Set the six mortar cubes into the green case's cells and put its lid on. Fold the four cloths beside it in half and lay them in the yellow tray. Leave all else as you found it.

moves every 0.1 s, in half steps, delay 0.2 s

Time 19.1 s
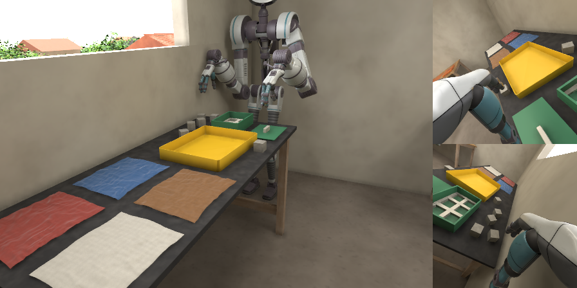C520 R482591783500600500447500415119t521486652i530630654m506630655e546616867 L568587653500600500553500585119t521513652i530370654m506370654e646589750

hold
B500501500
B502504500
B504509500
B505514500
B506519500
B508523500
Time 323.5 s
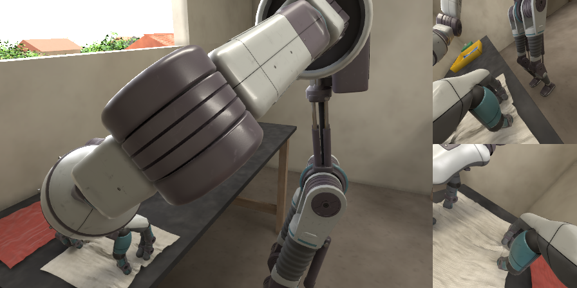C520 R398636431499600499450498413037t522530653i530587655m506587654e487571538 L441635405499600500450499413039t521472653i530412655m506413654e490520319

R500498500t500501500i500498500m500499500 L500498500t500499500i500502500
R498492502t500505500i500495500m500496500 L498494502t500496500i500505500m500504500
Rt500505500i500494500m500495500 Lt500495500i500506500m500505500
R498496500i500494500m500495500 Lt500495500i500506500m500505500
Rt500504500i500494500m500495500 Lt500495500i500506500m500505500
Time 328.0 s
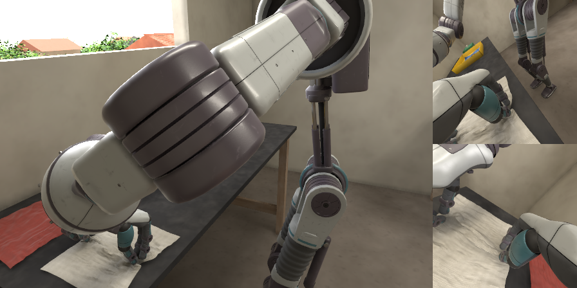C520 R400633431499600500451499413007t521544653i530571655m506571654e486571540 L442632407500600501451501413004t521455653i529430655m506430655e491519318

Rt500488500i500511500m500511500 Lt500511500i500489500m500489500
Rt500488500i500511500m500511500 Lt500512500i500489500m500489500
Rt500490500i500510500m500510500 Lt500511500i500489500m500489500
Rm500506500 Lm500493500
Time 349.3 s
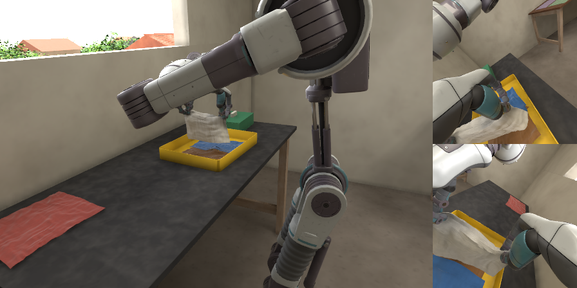C520 R460589609500600500448500414000t518544652i526561654m506569652e581526638 L502588584500600500449500414000t526443651i530423653m505439655e445545459

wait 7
R503504505 L503504505
R506510511 L506510509
R509516518 L509516516
R512520523 L512520523500502498500
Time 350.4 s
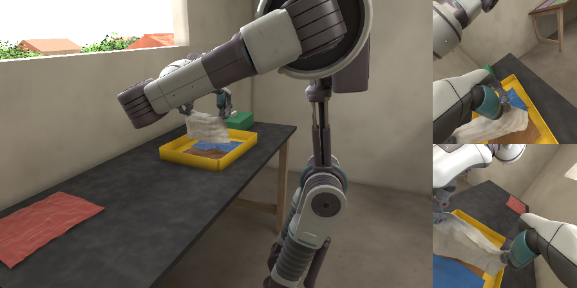C520 R460589610500600500448500414000t518544652i526561654m506569652e581526638 L502588585500600500449500414000t526443651i530423653m505439655e446545459

R513522525 L513522525
R513524525 L514522523
R512522523 L514522523
R512522521 L514522521
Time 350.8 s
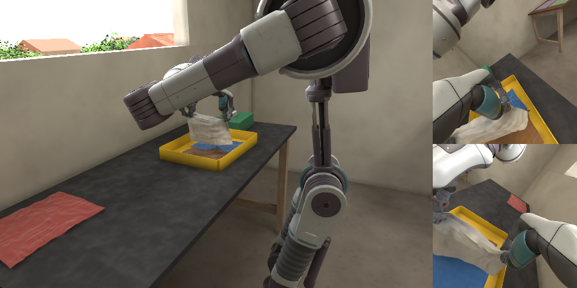C520 R463593614500600500448500414000t518544652i526561654m506569652e583526638 L504592589501600500448500414000t526443651i530423653m505439655e448547463

R512522523e506492501 L512524521
R512524523 L514524523
R512524523 L514522523
R514526523 L512526521
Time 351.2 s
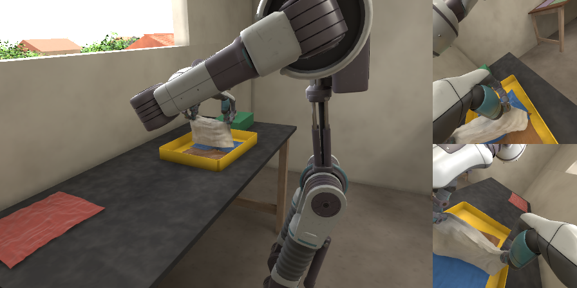C520 R466598619500600500448500414000t518544652i526561654m506569652e585525638 L508598594500600500448500414000t526443651i530423653m505439655e451549467

R512522523 L512526521
R510524520 L512524521
R510526520 L512524521
R510526522 L512524521
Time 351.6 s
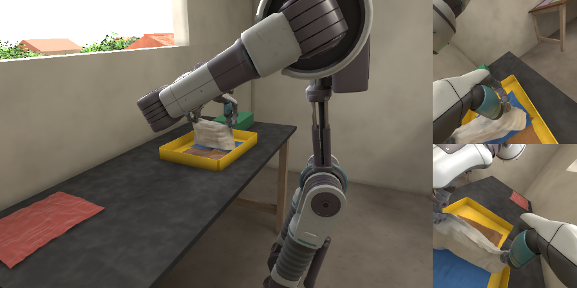C520 R468604624500600500448500414000t518544652i526561654m506569652e586525638 L510603599501600500448500414000t526443651i530423653m505439655e455552472

R510524522 L512526521
R512526523 L512526521
R512526521 L512526521
R512524521 L512524521
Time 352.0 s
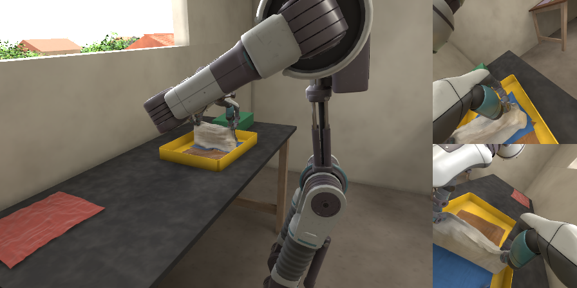C520 R470609628500600500448500414000t518544652i526561654m506568652e587526638 L512608603501600500448500414000t526443651i530423653m505439655e459554476

R510524520 L512526521
R510526520 L512526521
R512526521 L512526521
R512524521 L512524521e515504519
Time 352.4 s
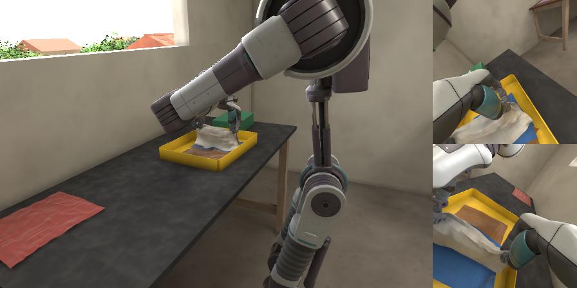C520 R473615633500600500448500414000t518544652i526561654m506568652e587527638 L515614608500600500448500414000t526443651i530423653m505439655e463556480

R510524522 L514524521
R510526522 L512524521
R512524523 L510524520
R512524523 L512524521
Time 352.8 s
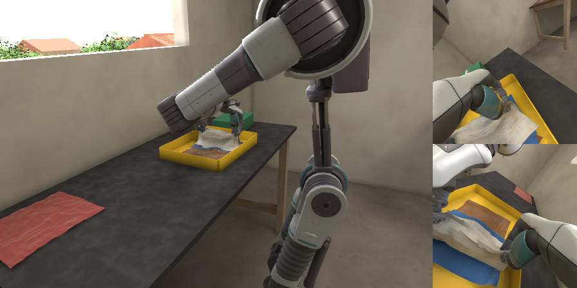C520 R476620637500600500448500414000t518544652i526561654m506568652e588529637 L518619612501600500448500414000t526443651i530423653m505439655e467558484

R512524523 L514524521
R512524523 L514522523
R512522523 L514522523e533520517
R512522523 L512524521e540532512
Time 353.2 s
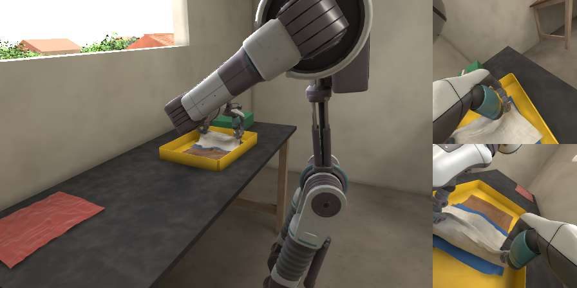C520 R478625642500600500449500414000t518544652i526561654m506568652e587531637 L520624617501600500448500414000t526443651i530423653m505439655e472560488

R510520520 L513520519e536526513
R509516516 L509516516
R506512513 L506512513
R504510509 L506510509
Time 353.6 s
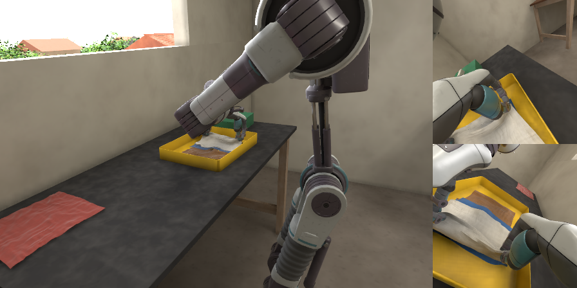C520 R481630647500600500448500414000t518544652i526561654m506568652e587533636 L523629621501600500448500414000t526443651i530423653m505439655e479564492

hold
hold
hold
hold
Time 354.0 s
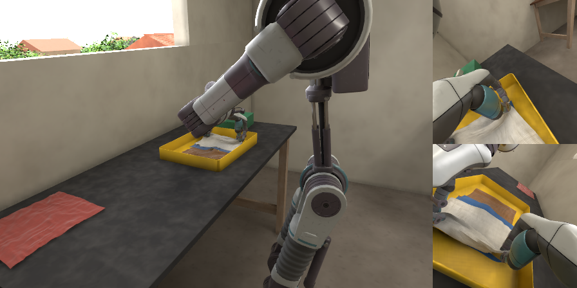C520 R482632648500600500449500414000t518544652i526561654m506568652e587534636 L524631623500600500448500414000t526443651i530423653m505439655e482565494

R502500502
R501502504 L501502504
R503502507 L505502507
R504502509 L506502509
R504502509 L505502507
